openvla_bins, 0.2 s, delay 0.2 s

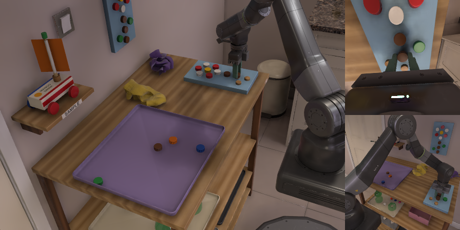R 287 -186 1632, 6 79 61, 49 -56 67, 29. Base. Camera 1750, -6 -79 -61

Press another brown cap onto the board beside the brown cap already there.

129 130 130 128 128 128 1 128 128 128
